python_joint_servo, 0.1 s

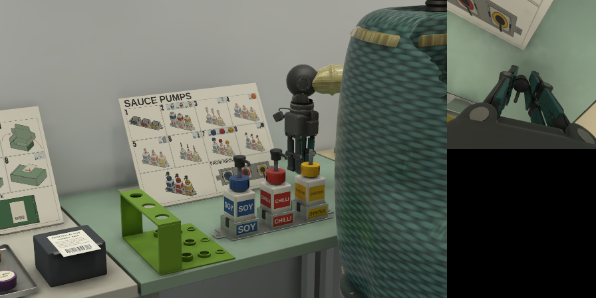R joints 82 49 91 107 83 87 -132, 724 -207 70, 1 0 -100, 17 -99 0, 25. Torso joints 652. Camera -858 918 660, 84 -47 -27, -49 -87 -1
arm.servo_j([1.432, 0.860, 1.596, 1.864, 1.450, 1.512, -2.309])
arm.gripper.move(0.025)
torso.move(0.652)

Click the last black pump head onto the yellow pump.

arm.servo_j([1.474, 0.857, 1.608, 1.946, 1.494, 1.564, -2.192])
arm.gripper.move(0.000)
